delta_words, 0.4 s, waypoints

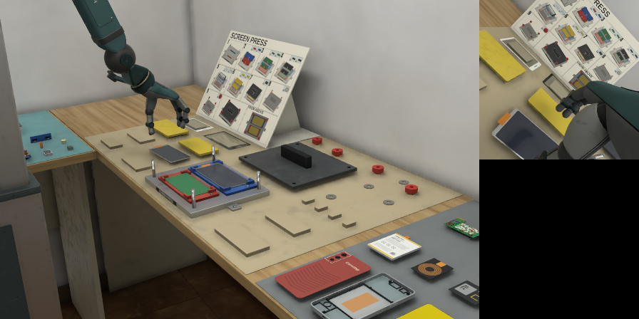R -214 481 1501, 2 100 1, 82 -2 58, 72, tips 15 3 125, 21 90 125, 4 90 126. Base. Camera 568, -1 36 93, 100 3 0

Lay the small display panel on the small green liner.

R right 1 down 72 away 1 tipaway 0 open 1t500500499i500500500m500500500 B500500500
